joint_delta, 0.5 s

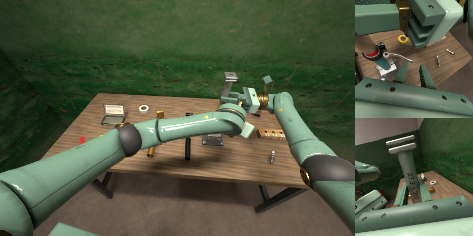R joints 64 10 -22 36 147 -105 -56, 621 -67 281, -2 100 1, 100 2 -1, 27. L joints 66 -1 -72 83 49 -81 69, 551 -146 192, 60 -39 -70, -54 -84 1, 30. Torso joints 346. Base. Camera 142 17 605, 69 15 -70, 22 -98 0

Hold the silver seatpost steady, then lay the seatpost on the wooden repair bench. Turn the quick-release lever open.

R492511497547496519528474 L511539500567530480507499 T499 B500500500
